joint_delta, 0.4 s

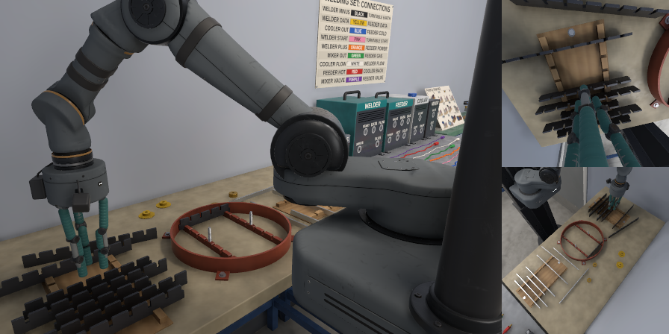R joints -37 -1 42 94 -13 52 -7, 507 341 72, 0 0 -100, 51 -86 0, 29. Torso joints 792. Base. Camera -123 482 440, 72 -63 -30, -66 -75 -1

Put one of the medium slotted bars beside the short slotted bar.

R500501516504508475506500 B500500500
